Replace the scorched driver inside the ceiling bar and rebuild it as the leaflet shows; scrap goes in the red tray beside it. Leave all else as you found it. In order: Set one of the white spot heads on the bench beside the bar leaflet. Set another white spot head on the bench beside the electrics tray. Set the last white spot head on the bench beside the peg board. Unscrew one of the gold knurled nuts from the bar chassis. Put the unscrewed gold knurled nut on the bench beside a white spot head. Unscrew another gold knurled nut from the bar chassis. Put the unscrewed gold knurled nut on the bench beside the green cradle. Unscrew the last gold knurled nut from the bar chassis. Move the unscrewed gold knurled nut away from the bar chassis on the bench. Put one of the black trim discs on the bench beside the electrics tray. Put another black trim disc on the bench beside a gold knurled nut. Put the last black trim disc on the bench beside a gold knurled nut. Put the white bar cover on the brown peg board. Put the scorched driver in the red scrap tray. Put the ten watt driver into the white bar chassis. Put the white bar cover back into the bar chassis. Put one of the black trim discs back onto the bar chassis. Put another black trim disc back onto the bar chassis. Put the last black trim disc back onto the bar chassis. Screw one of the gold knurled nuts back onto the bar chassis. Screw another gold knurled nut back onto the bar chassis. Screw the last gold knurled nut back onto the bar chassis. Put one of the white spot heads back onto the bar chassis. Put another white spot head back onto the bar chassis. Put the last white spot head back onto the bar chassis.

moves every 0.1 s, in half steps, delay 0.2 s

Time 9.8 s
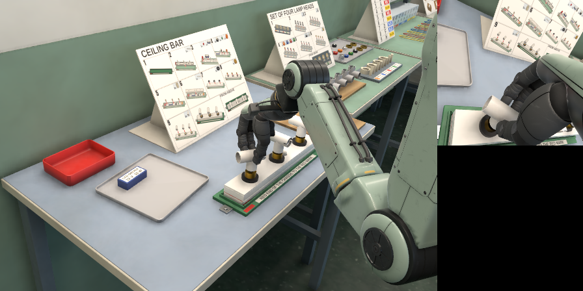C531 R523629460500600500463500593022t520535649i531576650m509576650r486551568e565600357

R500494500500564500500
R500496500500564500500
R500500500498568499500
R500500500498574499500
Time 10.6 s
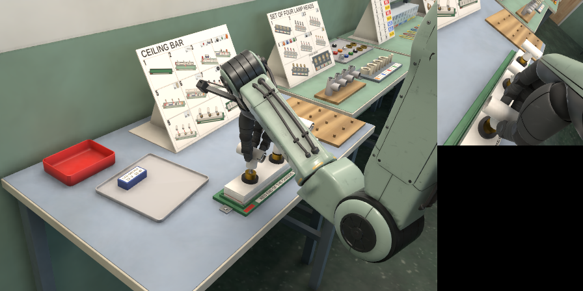C531 R523628460499600501561499579022t519535648i531576650m509576650r486552568e558600367

R501500498
hold
Rt505535486i497484494
R496488503t504529490i498487496m499485494r500500499
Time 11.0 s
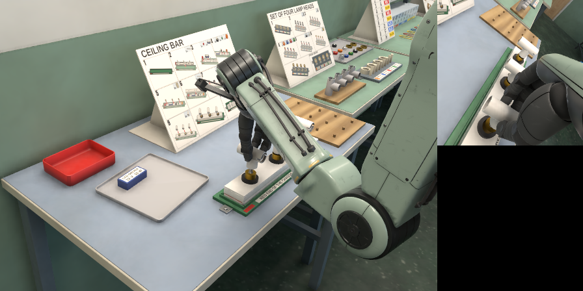C531 R523628460500600501563500578022t519535648i531576650m509576650r486552568e557599369

R493472506t503524492i498490497m499487495
R478480518t502520494i499491498m499489496
R457504535t501518495i499492498m499490496
R440524549t501516496m499491497
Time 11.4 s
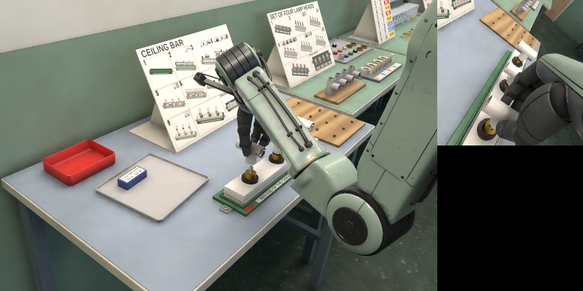C531 R522624461500600501562500578022t520535649i531576650m509576650r486552567e556599370

R429536557t501515496
R425540562t501514496i499493498m499492497
R425542562
R428542559
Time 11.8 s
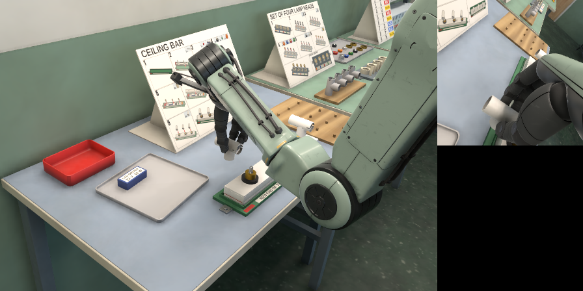C531 R508630472500600500563500578023t520534649i531576650m508576650r486552567e547597381

R429540557t501514497i499494498m500493497
R439540551
R451542539
R468538525t501513496
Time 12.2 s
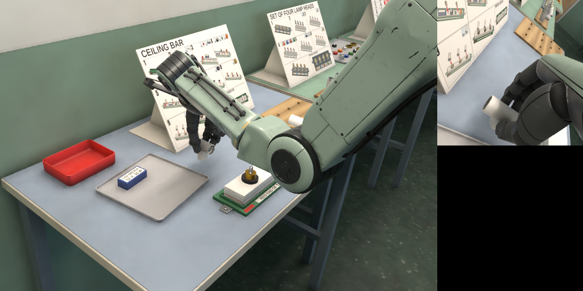C531 R492640485501600499563500578023t520534649i531576650m508576650r486552567e534590393

R486530511501500503500
R496520503
Rt501513497
hold
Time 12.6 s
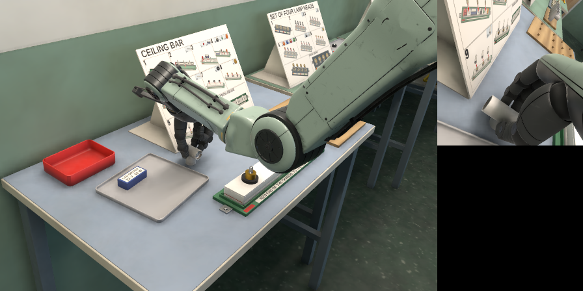C531 R486647490500600499563500578023t520533648i531576650m508576650r486552567e528585400

hold
Ri499495499m500494498
Rt500506499i500498499m500497499
Rt500499500i501500500m499500500
Ri500501500m500501500
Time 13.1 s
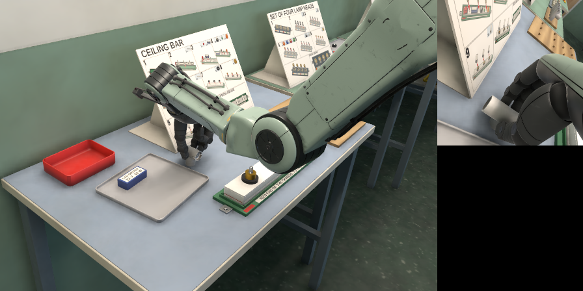C531 R486648490500600500563500578023t520533649i530576650m508576650r486552567e528585400

Rt500499500
Ri499501500m500501500
Rt500499500i500502500m500502500
Rt500495500i500506500m500506500r500499501
R500498500t500492500i500508500m500509500r500498506
R500476500t500494500i500507500r500499507
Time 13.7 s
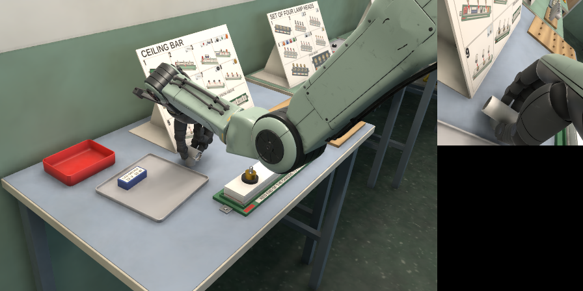C531 R486648490500600500563500578028t520531649i530578650m508578650r486552567e528585400

R502450501t500498500r500500508
R507430499t500501500r500499506
R517420497r500498505
R530428496
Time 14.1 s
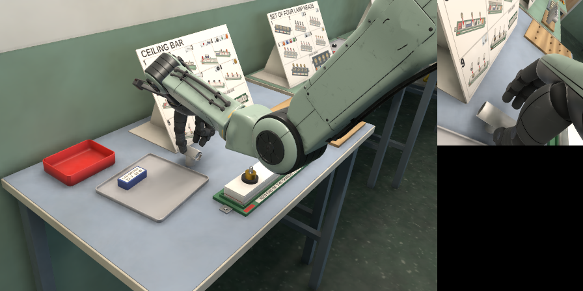C531 R486640490499600500563500578043t520525649i530586650m508586650r486550575e528585399

R546444495r500500502
R568464492r500500501
R584478491
R594486488
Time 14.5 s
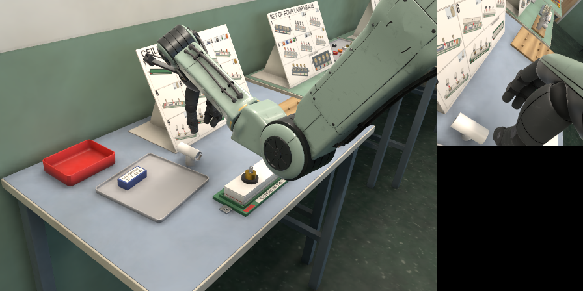C531 R494625489499600500562500578042t520525649i530586650m508587650r486548579e531587398

R597488490
R597490490
R595490489
R596490487
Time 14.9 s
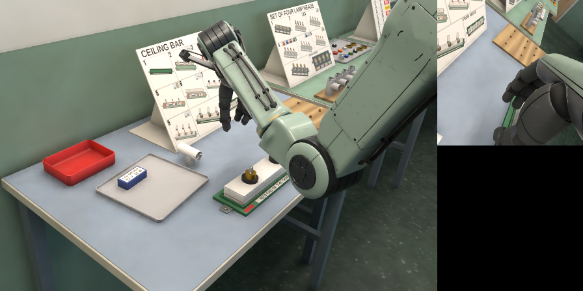C531 R515622487499600500562501578042t520526649i530586650m508587650r486548579e542592393

R594492488
R578504490
R558516494
R535532496
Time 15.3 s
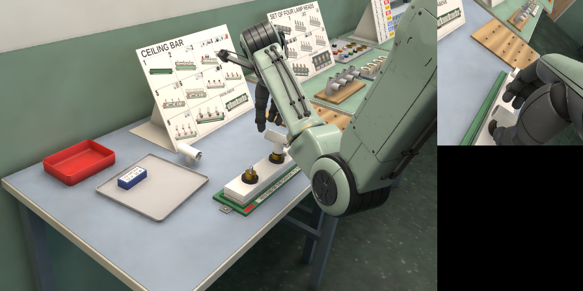C531 R536620485499600500562501578042t520526649i530586650m508587650r486548579e552596386

R514544498
R503540499
R500528500
R500514500
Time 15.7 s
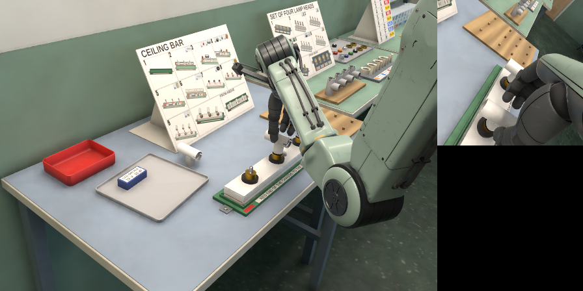C531 R542628484499600500563501578042t520526649i530586650m508587650r486548579e556597381

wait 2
Rt500502500i500499500m500498500
Rt500505500i500496500m500495500
Rt500505500m500495500
Rt500505500i500495500m500495500
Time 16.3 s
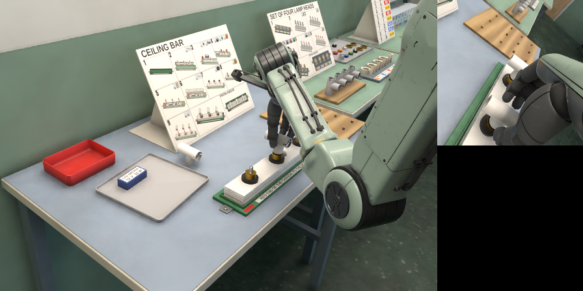C531 R543631484500600500563500578042t520526649i530586650m508587650r486548579e556598380

Rt500505500i500495500m500495500
Rm500495500
Rt500504500i500495500m500495500
Rt499500500i500495500m500499500
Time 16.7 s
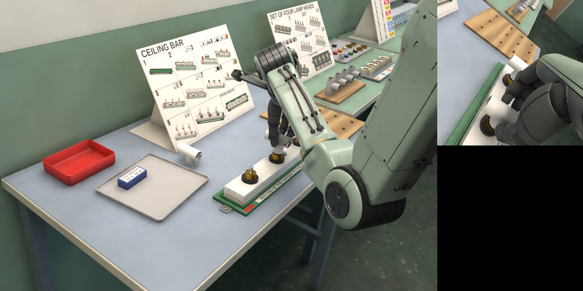C531 R542631484500600500563500578031t520531649i530581650m508581650r486548579e556598380

Rt500501499i500499500m500498499
Rt501515496i499495498m500493497r500500499
R498498499t503529490i498488496m499486494r500500496
R498494499500496500500t504538485i498483494m499482492
R500494500500470500500t504536486r500500496
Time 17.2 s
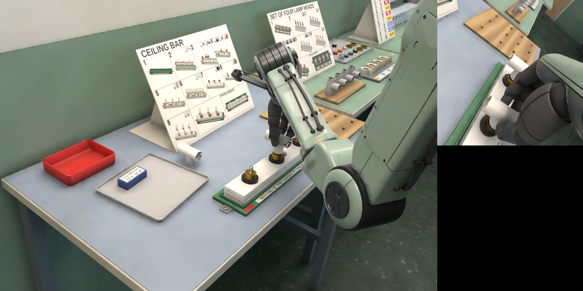C531 R543631484500600500563500578024t520534648i530577650m508577650r486548579e556598380

R500492500500444500500i498482494m499481492r500500497
R501492498502432501500r500500497
R500492500502432501500r500501497
R500492500502436501500r500501497
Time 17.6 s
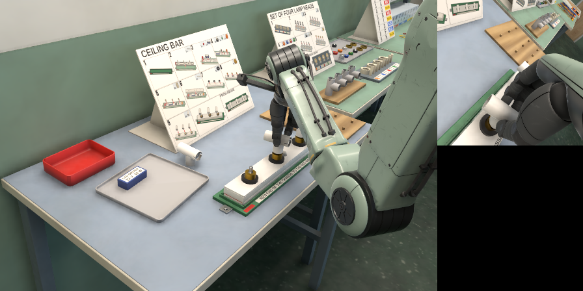C531 R542630484500600499544501590022t520536648i531577650m508577650r486548574e558599377

R500492500502438501500
R502494501501438503500r500501497
R502494501501436503500
R500492500502440501500
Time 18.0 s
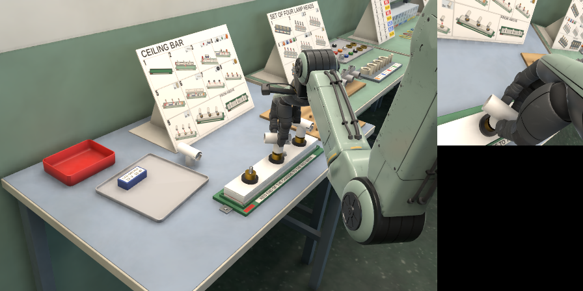C531 R542630484501600500489500599022t521536648i531577650m508576650r486549571e561599373

R500492500500464500500t502536486r500501498
R500492500499494502500
R500492500499526502500
R499494497500552500500
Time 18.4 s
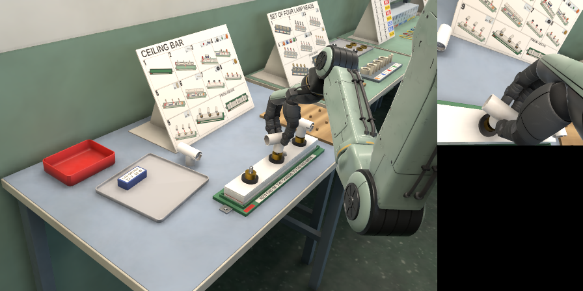C531 R543629484500600500456500590022t521536648i531577650m508576650r486551568e563599377

R499494497500562500500
R500498500500564500500
R500502500501564498500
R500500500499562497500
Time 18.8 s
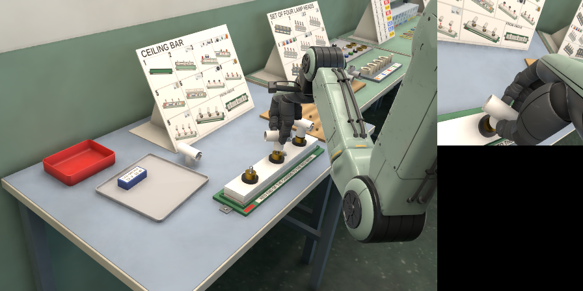C531 R542628484499600500487500599022t520536648i531577650m508576650r486551567e562599374

R500498500498564499500
R500498500500568500500
R499500497499566497500
R500500500499540497500
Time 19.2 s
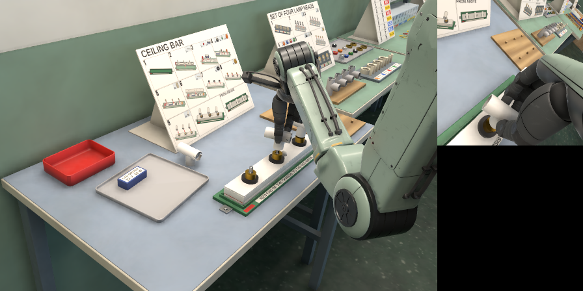C531 R542628484499600500541500591022t520536648i531577650m508576650r486551567e559599376

R500500500
R501500498498502499500
hold
hold
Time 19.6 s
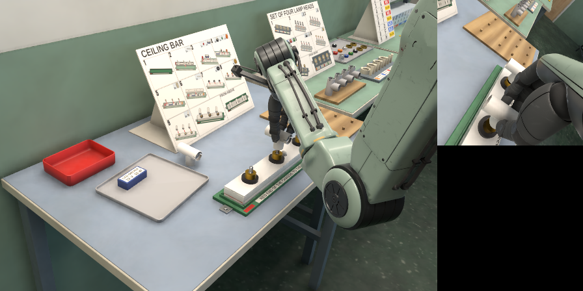C531 R542628484500600501562500578022t520536648i531577650m508576650r486551567e556598381

R496486500t501533487i498484494m500484492r500501500
R489474499t500527491i498487496m500487494
R471484495t499522493i499489497m500489496
R451506492t500519494i499491497m499490496
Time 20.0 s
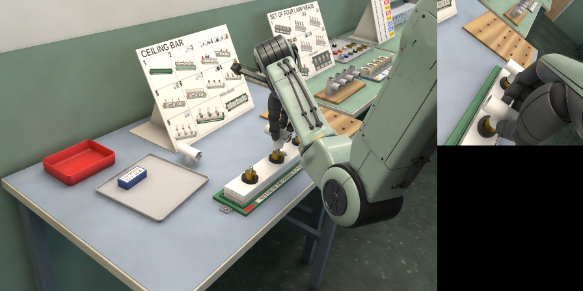C531 R542626484500600500563500578022t520536648i531577650m508576650r486552567e555597381

R431526492t500517495i499492498m499491497
R418538491t500516496i499493498
R414544491t500515496
R414546491t501514496i499494498m500492497
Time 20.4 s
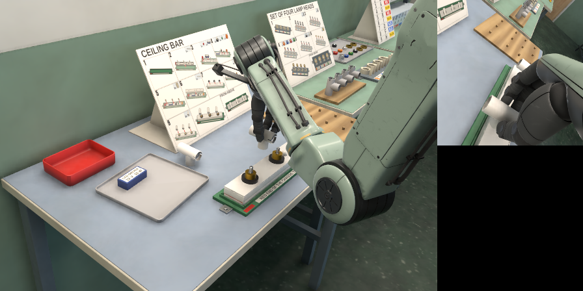C531 R530628482500600500563500578023t519535648i531577650m508577650r486552567e552597383

R418544491
R423544491t501514496
R437544493t501513497i499495499
R458542496m499493497
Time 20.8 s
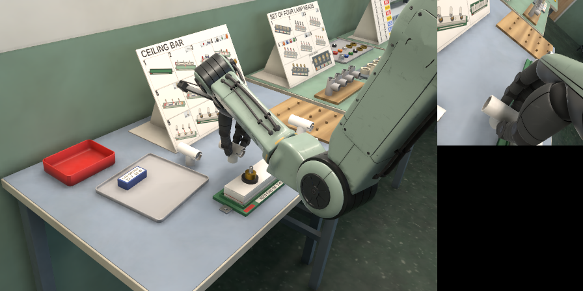C531 R511639480501600500563499578023t519535649i530577649m509577650r486552567e546595385

R479532497
R492522498
R498512499
hold
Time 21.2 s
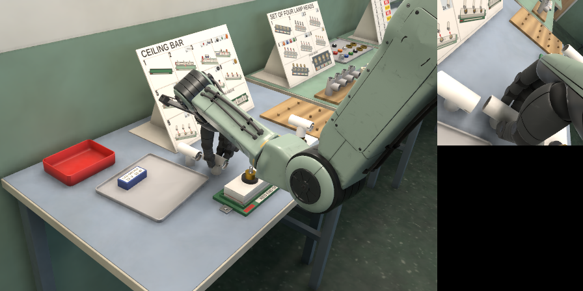C531 R503647479501600500563500578023t519535649i530577650m508577650r486552567e542594387

hold
hold
Rt500506499i500497499m500496499
Rt501500500i500500501m500499500
Rt500499500i500501500m500501500
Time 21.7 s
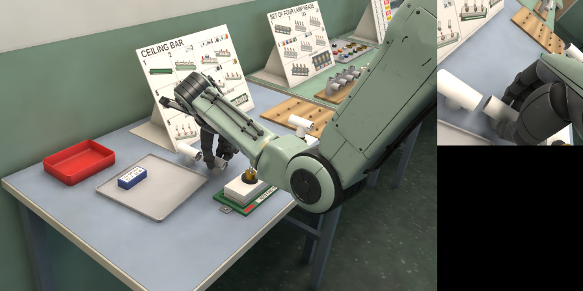C531 R503648479500600500563500578023t519535649i530577650m508577650r486552567e542594386

hold
Rt500499500i500501500m500501500
Ri500502500m500501500
Rt500495500i500506500m500506500r500500501
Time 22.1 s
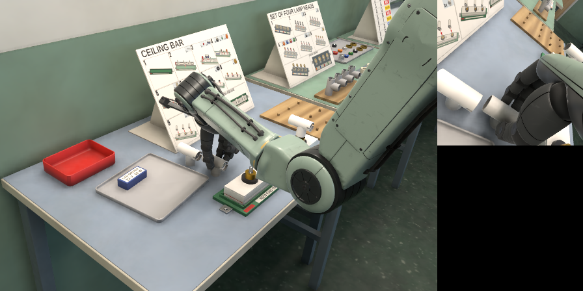C531 R503648479500600500563500578027t519533649i530578650m508579650r486552567e542594386

R500496500t500493500i500508500m500510500r500498505
R500474500i500506500m500507500r500499506
R502452501r500499506
R515446507r500499506
R533450515r500499505
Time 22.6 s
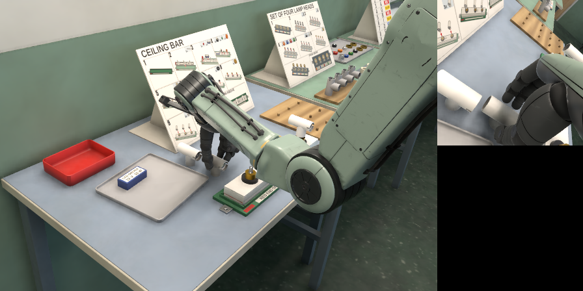C531 R503647479500600500563500578039t519528649i530585650m508586650r486551570e542594386

R558458527r500498505
R578466536
R586472542
R588474543
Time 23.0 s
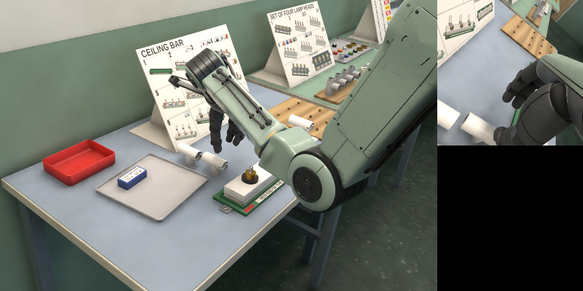C531 R510634483500600500563500578042t519525649i530586650m508587650r486549578e544594388

R588472543
R586472542
R587474541
R589474541
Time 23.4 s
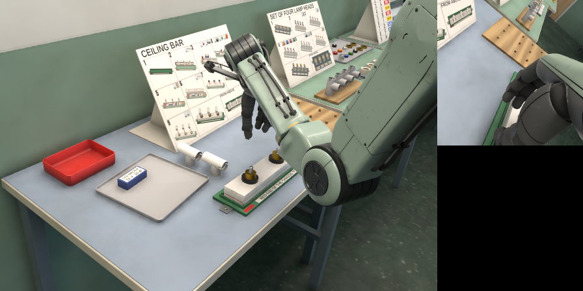C531 R527629491500600500563501578042t519525649i530586650m508587650r486548580e549594391

R588472543
R584476542
R573492534
R556508526
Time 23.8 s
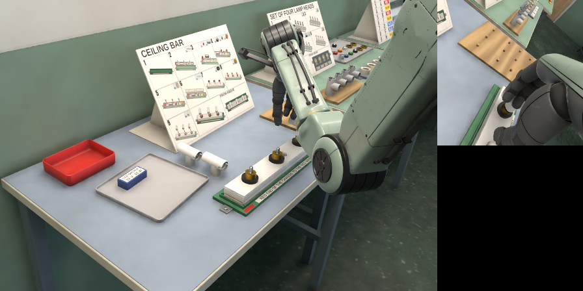C531 R549622502500600500562501578042t519525649i530586650m508587650r486548580e554593397

R533528515
R513542506
R504542500
R501532498
